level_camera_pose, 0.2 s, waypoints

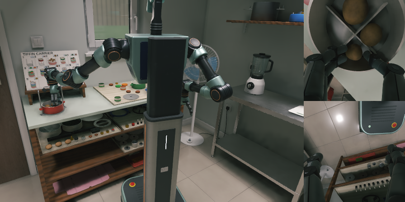R 244 671 1383, 0 100 0, -95 0 -32, 126, tips 0 -75 146, 12 74 147, -12 74 147. L -664 615 1385, 11 99 -12, -9 13 99, 32, tips 0 27 146, 12 -22 146, -12 -23 146. Base. Camera 1465, 1 38 93, 100 -3 0
R561668596500600500405500468126t500500500i500500500m500500500 L334654596511599488491513599032t500500500i500500500m500500500 B500500500

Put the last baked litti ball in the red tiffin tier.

L334651596511599488491513599034t500502500
